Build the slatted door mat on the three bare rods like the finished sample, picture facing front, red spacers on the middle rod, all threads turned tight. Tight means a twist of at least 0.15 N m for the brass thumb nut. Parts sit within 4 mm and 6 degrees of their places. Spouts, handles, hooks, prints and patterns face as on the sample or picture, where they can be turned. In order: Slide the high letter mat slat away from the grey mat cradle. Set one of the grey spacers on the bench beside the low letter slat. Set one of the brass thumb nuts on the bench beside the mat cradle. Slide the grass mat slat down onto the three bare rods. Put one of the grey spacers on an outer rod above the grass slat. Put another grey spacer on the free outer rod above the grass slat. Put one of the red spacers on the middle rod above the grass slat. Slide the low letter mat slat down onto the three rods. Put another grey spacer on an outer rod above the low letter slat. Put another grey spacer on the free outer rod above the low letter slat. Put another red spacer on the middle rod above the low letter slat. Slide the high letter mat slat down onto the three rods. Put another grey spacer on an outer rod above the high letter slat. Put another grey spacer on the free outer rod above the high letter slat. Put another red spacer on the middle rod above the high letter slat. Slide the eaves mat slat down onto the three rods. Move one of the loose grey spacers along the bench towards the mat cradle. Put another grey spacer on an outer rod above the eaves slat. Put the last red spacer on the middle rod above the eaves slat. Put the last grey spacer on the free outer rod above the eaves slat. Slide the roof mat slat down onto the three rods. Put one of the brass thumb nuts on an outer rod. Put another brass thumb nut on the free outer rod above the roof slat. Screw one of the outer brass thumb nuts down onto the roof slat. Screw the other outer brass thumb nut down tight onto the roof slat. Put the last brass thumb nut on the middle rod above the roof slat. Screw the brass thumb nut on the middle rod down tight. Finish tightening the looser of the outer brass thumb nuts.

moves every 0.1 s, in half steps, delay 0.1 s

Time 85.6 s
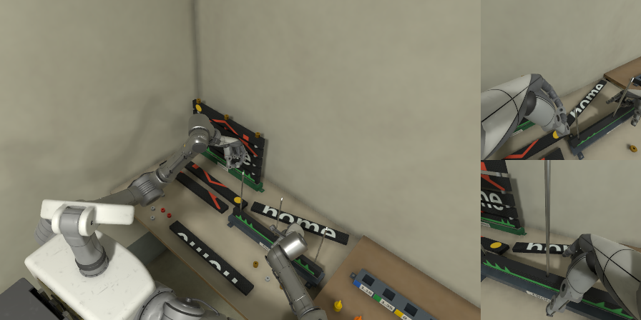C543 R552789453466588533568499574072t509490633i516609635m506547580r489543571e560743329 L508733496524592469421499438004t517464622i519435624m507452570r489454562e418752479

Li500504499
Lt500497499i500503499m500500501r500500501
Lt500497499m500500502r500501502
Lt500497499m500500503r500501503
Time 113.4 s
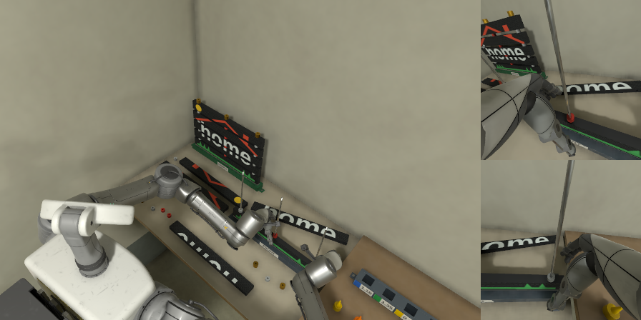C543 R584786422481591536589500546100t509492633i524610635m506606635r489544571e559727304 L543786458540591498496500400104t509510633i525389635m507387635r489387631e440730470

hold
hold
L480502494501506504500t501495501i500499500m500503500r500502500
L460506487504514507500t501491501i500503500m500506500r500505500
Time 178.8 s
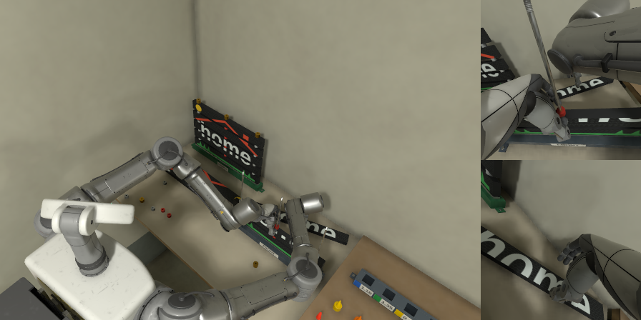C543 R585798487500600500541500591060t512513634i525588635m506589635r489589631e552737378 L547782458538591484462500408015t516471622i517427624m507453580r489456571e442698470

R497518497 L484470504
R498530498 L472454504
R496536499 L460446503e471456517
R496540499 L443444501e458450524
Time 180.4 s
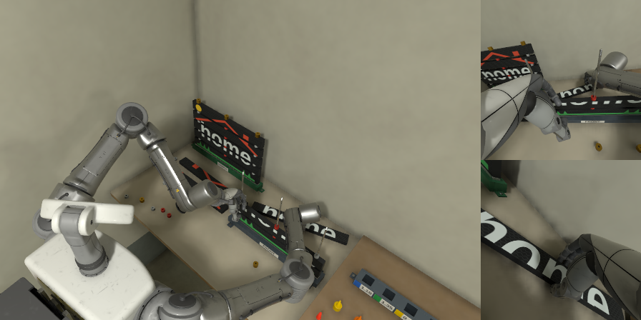C543 R585813487500600500541500591044t513519634i525579636m506579636r489578632e548745381 L511758456538591484462500408015t516471622i517427624m507453580r489456571e415673483

Rt504538489i498480495m500491497r500495499
Rt503536489 Lt500501501i500499501m499500501
Rt504537488i498478494m500489497 Lt498507506i499490507m499499510
Rt503536488 Lt496520512i502476512m498485537
Rt503536488 Lt494532510i506467509m498461550
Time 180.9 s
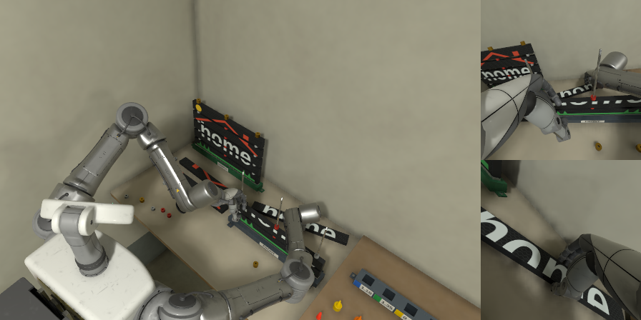C543 R585813487500600500541500591040t514522634i524578635m507578635r489578632e548745381 L511758456538591484462500408029t514479629i517415632m506452595r489456571e415673483

Rt503536488 Lt495529504i505475503m500439540
Rt503536488 Lt497518499i506487499m501455518
Rt503536488 Lt499508498i504495499m502474502
Rt503536488r500494498 Lt499504499m501489500
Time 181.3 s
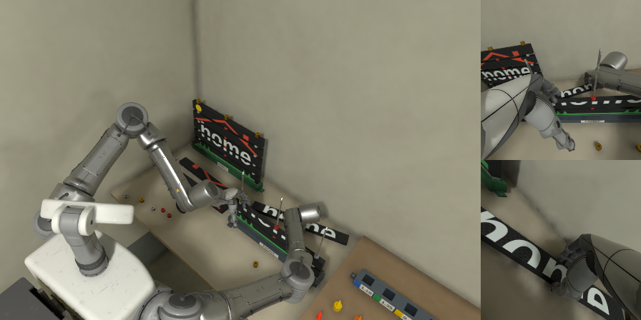C543 R585813487500600500541500591040t514522634i524578635m507579635r489579632e548745381 L511758456538591484462500408098t509507634i524390635m506396635r489456571e415673483

Rt503536488 Lm501493500
Rt503536488
Rt503536488r500495499 L498496500t501496501i500503501m500502500
R496492499t503536488 L505482505500504498500t501492501i500507501m500507500
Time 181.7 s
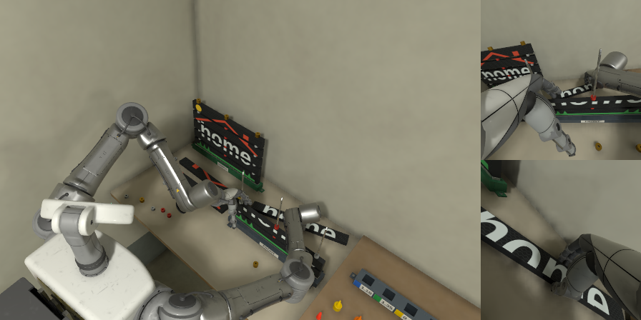C543 R585813487500600500541500591040t514522634i524578635m507578635r489578631e548745381 L511758456538591484462500408104t509510633i526388635m507388635r489456571e415673483

R496484499t503536488 L515462511500508498500t502490500i500510500m500510500
R498468498t503536488 L527436518500512498500t502490500i500510500m500511500e482466494
R497454497t503536488 L538416522498516498500t502490500i500510499m500510500e481456488
R497434497503500497500t503536488 L543404525497520497500t502490500i500510500m500510500e484454483
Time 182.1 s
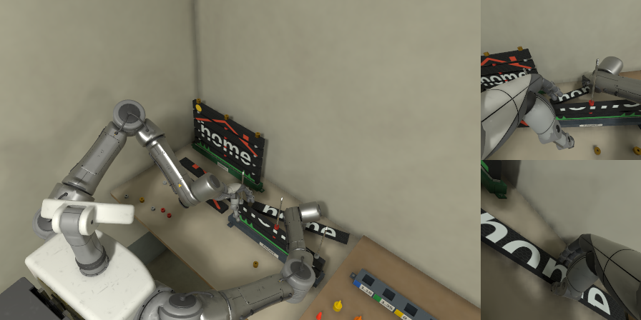C543 R585809487500600500541500591040t514522634i524578635m507578635r489578631e550742379 L516748459537591481456500410082t511498634i525400636m507399635r489456571e411667482

R495420497505500497500t503536488 L546400529499522496500t502489500i500511500m500511500
R495404497509502494500t503536488 L546396531499522496500t502489500i500510500m500511500
R495396497513502493500t503536488 L546400529499520496500t502489500i500511500m500511500
R495386497516502490500t503536488e522464470 L544404529499518496500t500500501i500502500m500503500e507470476
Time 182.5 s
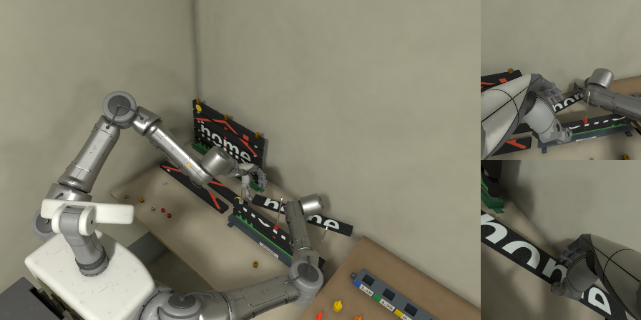C543 R585792487504600505542494591040t514522634i524578635m507578635r489578631e555736373 L526728464535590474442499418055t513484634i525413635m507413635r489456571e409658478

R493384495518502490500t502536488e520462473 L540410524499518496500t500493499i500504499m500504499r500500499e513476476
R493384495518504490500t502536488i499479494e517464476 L529430518499514496500t500501500i500501500m500501500r500500501e515488484
R495384497516504490500t502536488 L517454512500508498500t500497500i500505500m500504500
R493386497516502490500t502536488 L508476506502504498500i500501500m500501500r500500501
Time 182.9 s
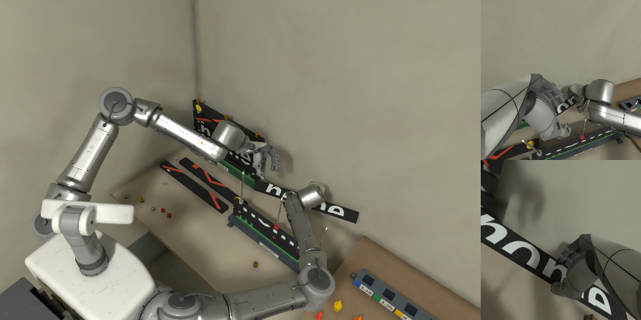C543 R585769487512598517543479588040t514522634i525578635m507578635r489578631e559728366 L534712469533589469433499426046t514480634i525418635m507418635r489456571e410653474

R493382497518502490500t502536488 Lt501485497i499506499m500506498r500500498
R495384495518504490500t502536488 Lt500499500i500501500m500500501r500500499
R495386497518504488500t502536488 Lt500498500m500500501
R493388495518504488500t502536488e505470493 Lt499505501i501499501m500500501r500500501
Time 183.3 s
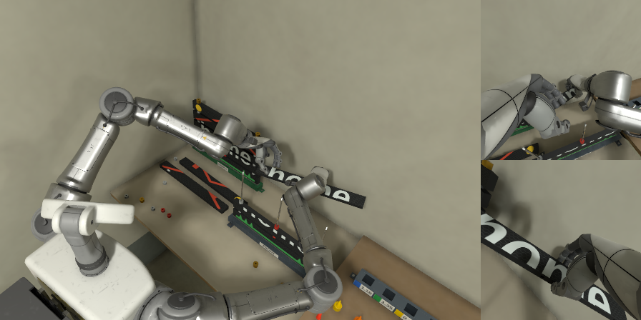C543 R585745487520594529543465583040t514522634i525578635m507578635r489579631e561723363 L535710469534589469432500427037t515474633i525422635m507421635r489456570e411653474

R488394491518502488500t502536488e506472488
R476414477523504484500t502537488e507496476
R463442463529506481500t502537488e506526464 L496498499
R447470447534506480500t502537488e504554448 L496498499500500500500
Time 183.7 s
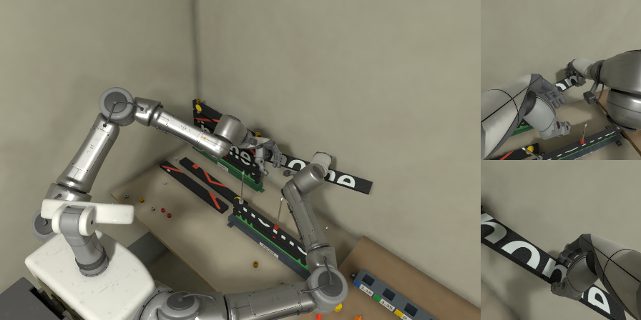C543 R582725484531585542540448576040t514522634i525578635m507578635r489579631e563721357 L535710470534589469432500426040t514477634i526421636m507421635r489456571e411653474

R434492435538506477500t502537488m499489497e499578441
R429504430539508475500t502537488e491592445
R429504430539508475500t502537488
R427506431539506475500t502537488
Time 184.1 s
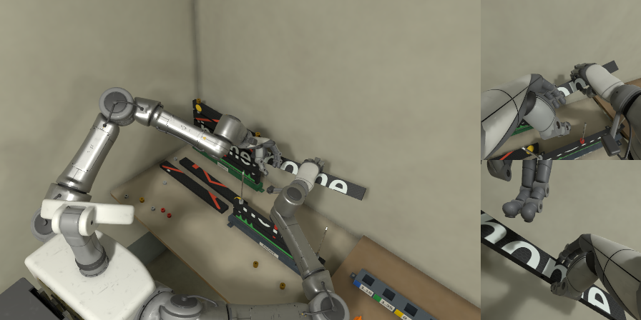C543 R570722471547564560533424556040t514522634i525578635m506578635r489579631e562738344 L535710469534589469432500426040t514477634i526421636m507421635r489456571e411654474

R427506433539506475500t502537488e471594462
R429508432539508475500t502537488e466588467
R429508432539508475500t502537488e462584470
R432508436539508475500t502537488e461578474
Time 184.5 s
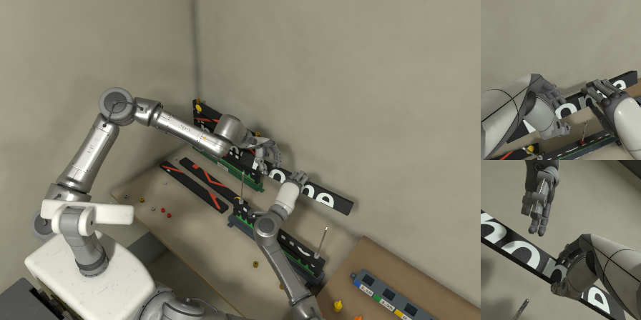C543 R556721457560535572519406530040t514522634i525578635m506578635r489579631e555756336 L535710470534589469432500426040t514477634i526421636m507421635r489456571e411654474

R435508441537508475500t502537488e464568477
R451508458532506478500t502537488e471550488
R473508480525504484500t502537488e481532498
R502508508514502491500t502537488
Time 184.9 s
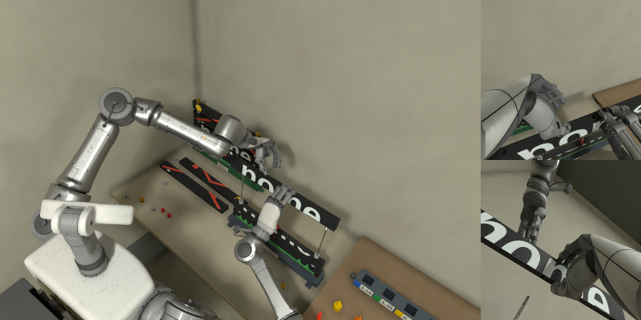C543 R546722446567506574504400505040t514522634i525578635m506578635r489579631e549766333 L535710470534589469432500426040t514477634i526421636m507421635r489456571e411654474

R521510528505502495500t502537488
R525510529t502537488
R517510521t502537488
R507506511t502537488
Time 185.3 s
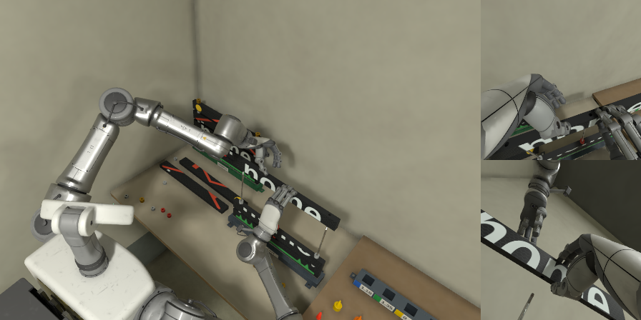C543 R550724452568500573500400500040t514522634i525578635m506578635r489578631e549767335 L535711470534589469432500426040t514477634i526421636m507421635r489456571e411654474

Rt502537488 L495496497
R496500499t502537487
Rt502537487
R496498499502500500500t502537488
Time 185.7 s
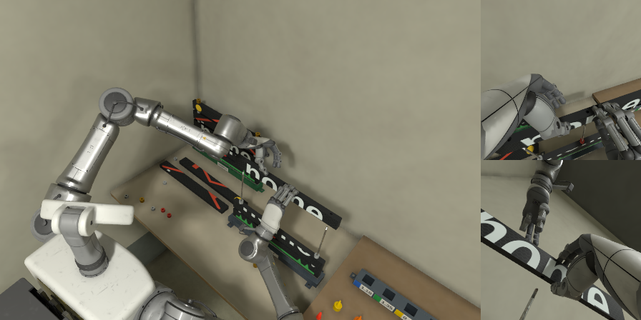C543 R551725452568501573500400501040t514522634i525577635m506578635r489578631e549767336 L535710469534589469432500426040t514477634i526421636m507421635r489456571e411654474

Rt502537488
Rt502537488
Rt502537487
Rt502537487
Rt502537487
Rt502537487
R498500500t502537488
R498504498500500502500t502537488
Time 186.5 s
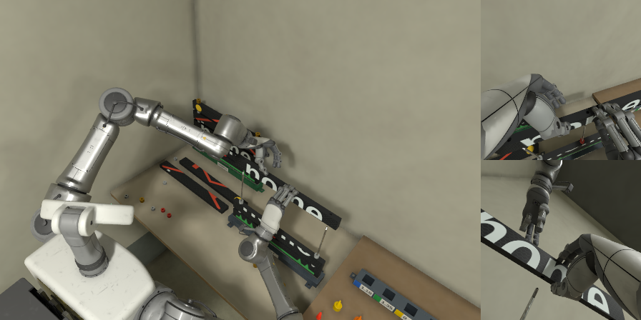C543 R551725452568500573500400500040t514522634i525577635m506578635r489578631e549767336 L535710470534589469432500426040t514477634i526421636m507421635r489456571e411654474

R498508498t502537488
R498510498t502537488
R498512498t502537488
R498512498498500500500t502537488e502496498
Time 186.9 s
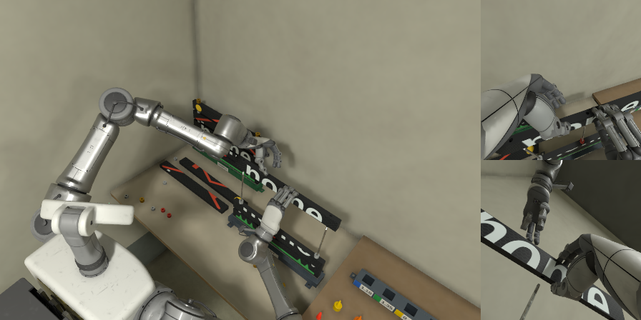C543 R551727452568500573501400500040t514522634i525577635m506578635r489578631e548768335 L535710470534589469432500426040t514477634i526421636m507421635r489456571e411654474

R498510498t502537487
R498506498t502537487
R496508499t502537488
R496506499t502537488
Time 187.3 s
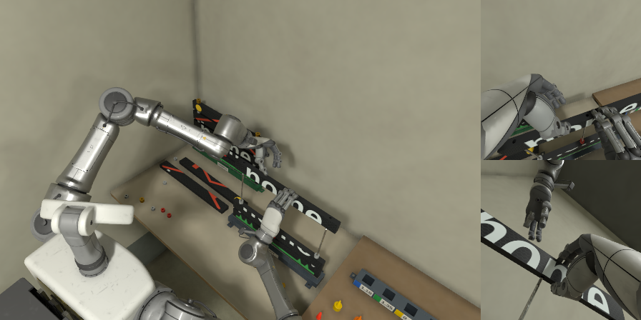C543 R551730452568501573501400501040t514522634i525577635m506578635r489578631e548768334 L535710470534589469432500426040t514477634i526421636m507421635r489456571e411654474

R498504498t502537488
R498502500t502537487
Rt502537487
Rt502537487
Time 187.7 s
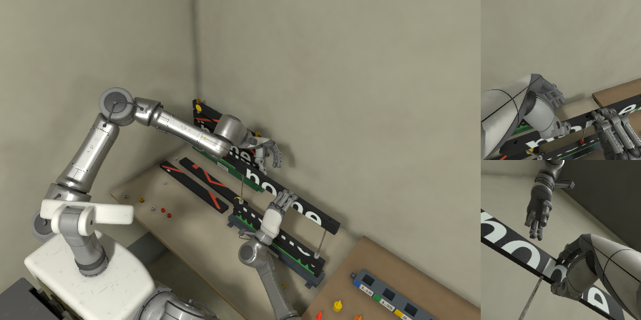C543 R551732452568501573501400501040t514522634i525577635m506578635r489578631e548769334 L535710470534589469432500426040t514477634i526421636m507421635r489456571e411654474

R496496499t502537488
Rt502537488
Rt502537488 L498498498
R498498498t502537487 L506500490
R498502498t501537487 L518506479
R498504498t501537487 L532512468
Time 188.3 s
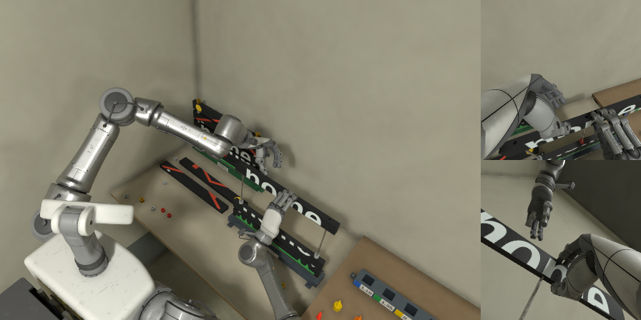C543 R551732452568501573501400501040t514522634i525577635m506578635r489578631e548769334 L537711468534589469432500426040t514477634i526421636m507421635r489456571e413654473

R496506499t501537487 L542518460498500500500
R496508499t501537488 L537526463e551518480
R498508498t501537488 L526536471500500500500
R496508501t501537488 L512544483
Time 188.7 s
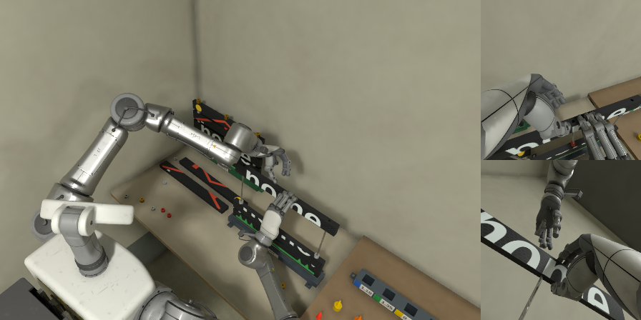C543 R551734452568501573501400501040t514522634i525577635m506578635r489578631e547770334 L545717461533589468432499427040t514477634i526421636m507421635r489456571e422657469

R496506501t501537487 L503550493
R496504499t501537487 L498552498
R496502499t501537487 L496548499e512526509
Rt501537488 L496540499
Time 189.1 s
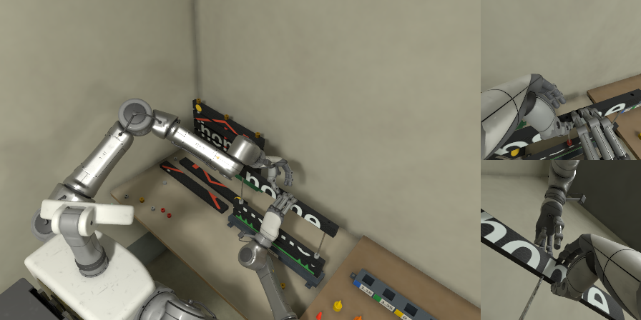C543 R551736452568501573501400501040t514522634i525577635m506578635r489578631e547770333 L546726460533589469432499426040t514477634i526421636m507421635r489456571e425662471

Rt501537488 L495528497t500499500i500502500m500501500
Rt501537487 L496518499t501495500i500506500m500505500
Rt501537487
Rt501537487 L496502501i500506500m500505500
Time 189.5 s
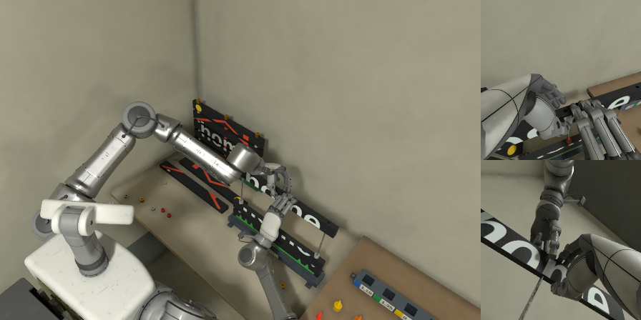C543 R551736452568501573501400501040t514522634i525577635m506578635r489578631e547770333 L546732460533589469432499426034t514475634i526425636m507424635r489456571e425665472

Rt501537488 Lt500497500i500506500m500505500
Rt501537488 Lt500497500i500506500m500505500
Rt501537487 Lt501497500i500506500m500505500
Rt501537487 Lt501496500i500506500m500505500
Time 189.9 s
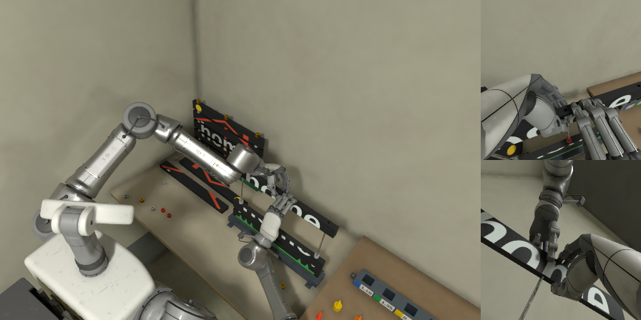C543 R551736452568501573501400501040t514522634i525577635m506578635r489578631e547770333 L546733460533589469432499427023t515471634i526432636m507431635r489456571e425665472

Rt501537487 Li500506500m500505500
Rt501537488 Lt500499500i500502499m500505500
Rt501537488 Lt500501500i499501499m500505500
Rt501537488 Lt500494499i499505499m500502499
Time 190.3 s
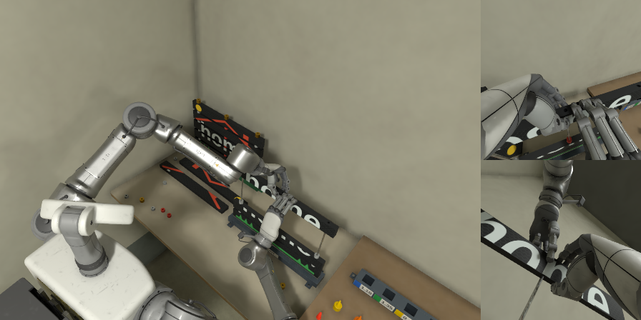C543 R551736452568501573501400501040t514522634i525577635m506578635r489578631e547770333 L546732460533589469432499426018t515470634i526436636m507436636r489456571e425665472

Rt501537488 Lt502480494i498512497m500507496r500500498
Rt501537488 L495498497t504467488i497518494m499513493r500500497
Rt501537488 Lt504464484i496520491m499516491r500500497
Rt501537488 Lt504464484i495521491r500500497
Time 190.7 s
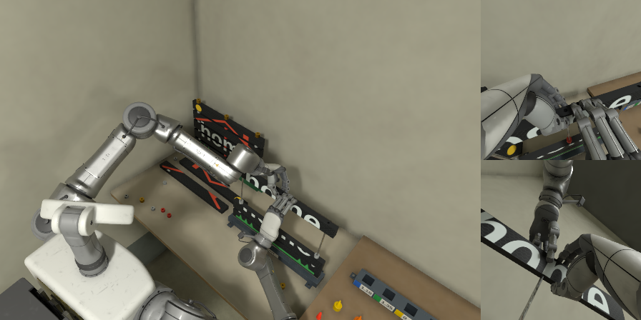C543 R551736452568501573501400501040t514522634i525577635m506578635r489578631e547770333 L546733460533589469432499426014t516467634i526437636m507437635r489456569e425665472

Rt501537488 Lt504465485m499517492r500500497
Rt501537487m500490497 Lt504465485r500500497
Rt501537487 Lt504465485r500499497
Rt500522495i499489498m500494499r500497500 Lt504465485r500499497
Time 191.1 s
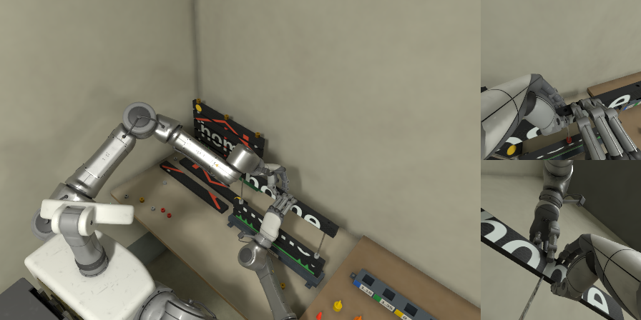C543 R551736452568502573501400501040t514522634i525577635m507578635r489578631e547770333 L546732460533589469432499427014t516467634i523437636m506437635r489456565e425665473

Rt500502500i500499500m500499500r500499500 Lt503465485r500499497
Rt500499500i500501500m499500500r500501500 Lt503465485r500499497
Rm500501500 Lt503465485
Rt500501500i500501500r500502500 Lt503465485r500499498
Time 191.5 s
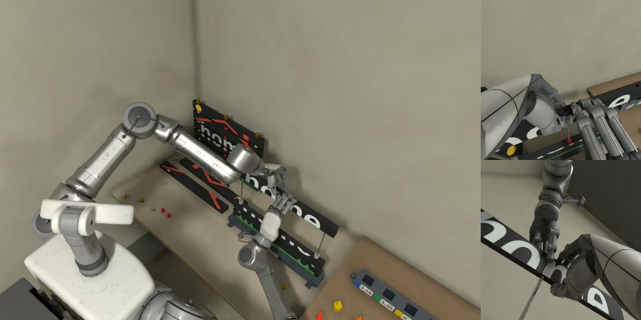C543 R551736452568502573501400501044t513519634i525579635m506579636r489579631e547770333 L546733460533589469432499427014t516467634i523437636m506437635r489455561e425665473

Rt500501500i500501500m500502500 Lt503465485r500499499
Rt500497500i500504500m500505500r500505500 Lt503465485
Rt499494500i500508500m500508500r500508500 Lt502465485
Rt499492500i500509500m500508500r500508500 Lt502465485
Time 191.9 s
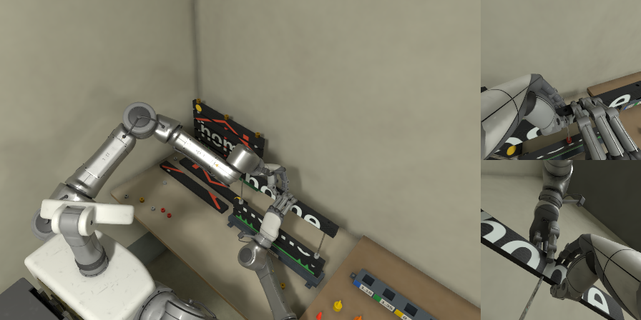C543 R551736452568501573501400501052t513516634i525583635m506584636r489584631e547770334 L546733460533589468432499427014t516467634i523437636m506437635r489454560e425665473

Rt499496500i500506500 Lt502465485
Rt500499500m500502500 Lt502465485
Rt500501500 Lt502465485
R493498495t500501500 Lt501465485
R484498485t500501500 Lt501465485
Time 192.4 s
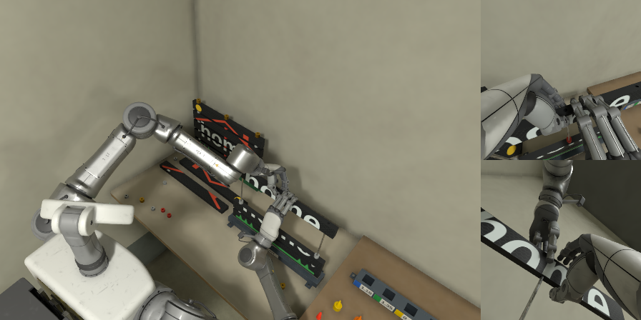C543 R551736452568501573501400501061t512512634i525589635m506589636r489589631e547770333 L546733460533589468432499427014t516467634i523437636m506437635r489454560e425665473

R476498475 Lt501465485
R468496468 Lt501465485
R471496472 Lt501465485
R482498484 L496496499t500465485
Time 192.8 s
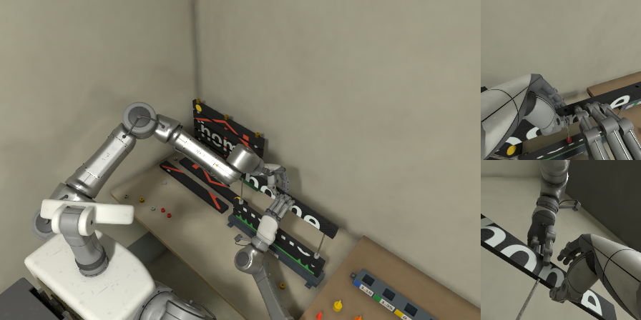C543 R546736447568502573501400501060t512513634i525589635m506589636r489589631e545772329 L546733460533589468432499427014t516467634i523437636m506437635r489454560e425665473

Lt500465485
Lt500465485
Lt500465485i499521492
R497496497 Lt500465485
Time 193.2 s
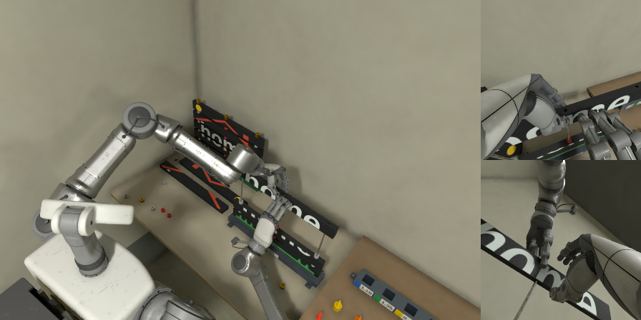C543 R545736446568501573501400501060t512513634i525589635m506589636r489589631e545772329 L546733460533589468432499427014t516467634i523437636m506437635r489454560e425665473

R495496489e507492494 L495498497t500465485i498520492
R499498478 L495500497502500498500t500465485i495517493m499516491
R511498467 L495502497503500495500t500464484
R524498460 L493500497503502493500t500464484
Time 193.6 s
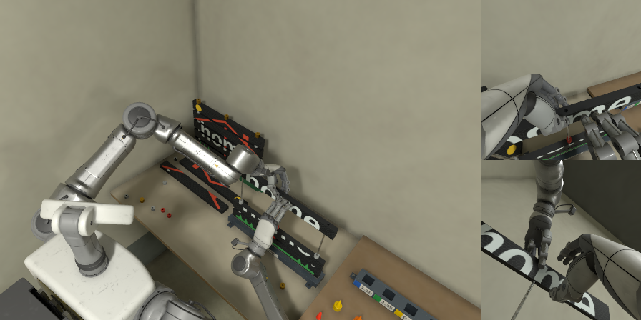C543 R546736443568501573501400501060t512513634i525589635m506589636r489589631e546770325 L546733460534589469432501426014t516467634i528438636m506437635r489454560e425666473

R533496457 L493500497t500465484i496518492
R535498463 L494504499t500465484i496518492
R527498473e511472469 L496510499500500498500t500465485
R515498484 L498524498t500464485i495517493m500515492
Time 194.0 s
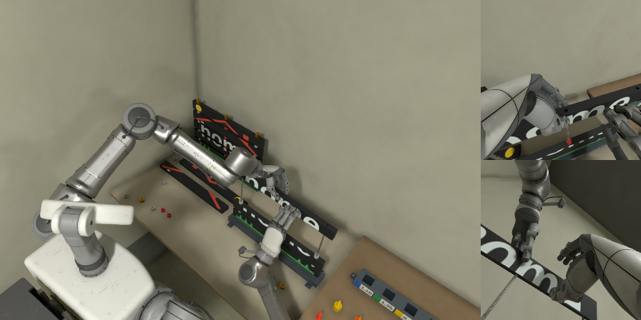C543 R553736435568501574501400501060t512513634i525589635m506589636r489589631e548764315 L546734459536588470432503427014t516468634i528438636m506438635r489454560e424668475

L496542501t500464485
R498498498 L496560501t500464485e515544511
L496570501t500464485
L498576498t500464485
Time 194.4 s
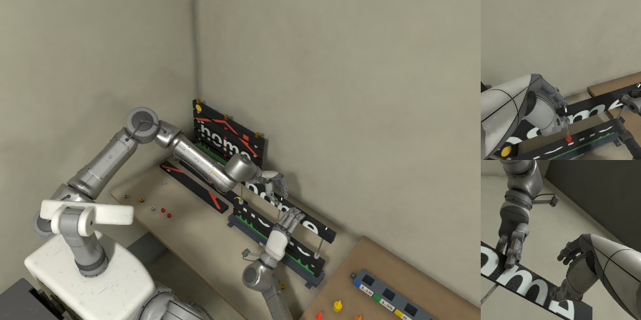C543 R554736434568501573501400501060t512513634i525589635m506589636r489589631e549763314 L546744460537588470432503427014t516468634i527438636m507438635r489454560e426677478

L495578497t500464485
L496574499t500464485e513564511
L496570499t500464485e514560507
L496560499t500464485e513550503
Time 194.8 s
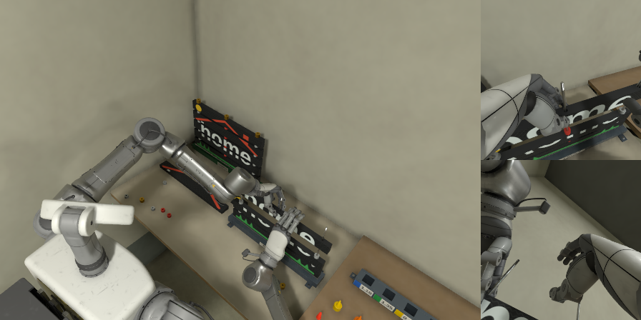C543 R554736433568501573501400501060t512513634i525589635m506589636r489589631e549763314 L546763460536588470432503427014t516468634i527438636m507438635r489454560e429690481

L496544499t500464485e509540502
L496526499t500464485e506528501
L496512499t500464485e502520502
L496504499t500464485
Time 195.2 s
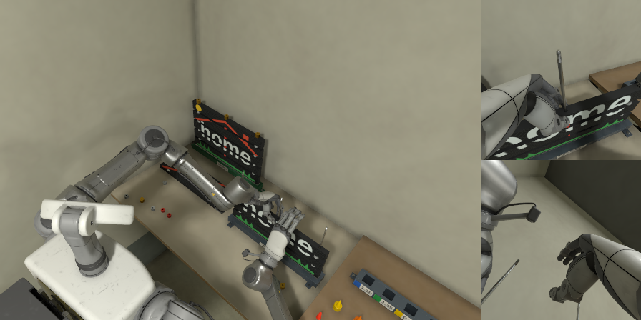C543 R554736433568501573501400501060t512513634i525589635m506589636r489589631e549763314 L546770460537588470432503427014t516468634i527438636m507438635r489454560e429696481

Lt500464485i495518493
Lt500464485
Lt500464485
Lt500464485
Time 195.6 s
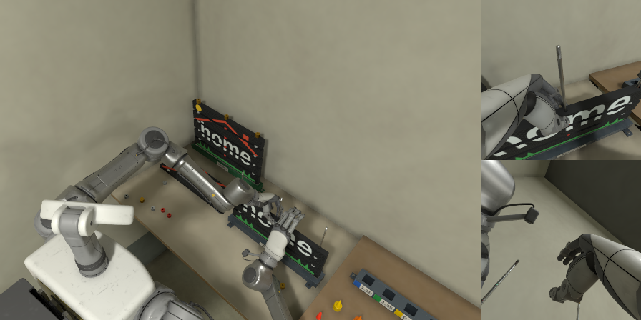C543 R554736433568501573501400501060t512513634i525589635m506589636r489589631e549763314 L546770460537588470432503427014t516467634i526438636m507437635r489454560e429697481

Ri499501500m500499500 Lt500464485i496519492
Rt499495501i498506501m499490497r499495499 Lt500464485
Rt498487501i495514501m499471481r499478489 Lt500464485
Rt497481500i494518500m500464461r499457467 Lt500464484i495518492
Rt497483498i493516498m501473455r501461450 Lt500464484
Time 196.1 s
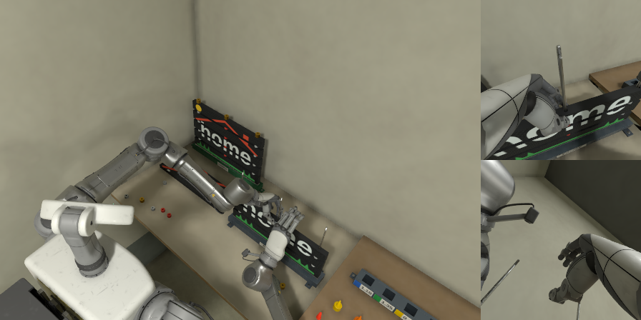C543 R554736433568501573501400501064t511504635i522600637m505567624r488573625e549763314 L546770460537588470432503426014t516468634i528438636m507437635r489454560e429697481

Rm501487470r501480454 Lt500464484
Lt500464485
Rm500498493 Lt500464485
Rr500500497 Lt500464485
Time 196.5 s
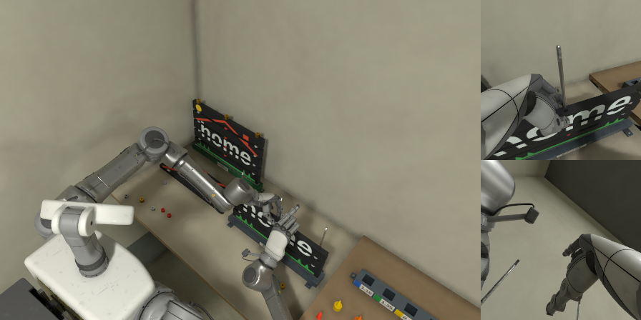C543 R554736433568501573501400501073t509490633i516611635m506547585r489543573e549763314 L546770460537588470432503426014t516468634i528438636m507437635r489454560e429697481

Rm500500496 Lt499479493i497510496m499509496
Lt500498500i500501500m500501500
Lt500501500i500499500m500499500
hold
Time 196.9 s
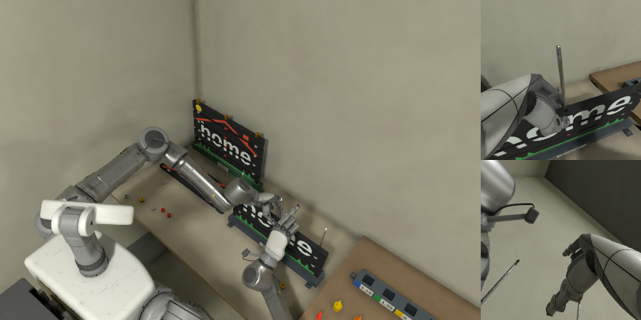C543 R554736433568501573501400501073t509490633i516611635m506547580r489543571e549763314 L546770460537588470432503427016t515469634i528437636m506437635r489454560e429697481

Lt500500499i500499499m500499499
hold
Lt499504500i500496500m500496500
Lt499507500i500490499m500491500r500502505
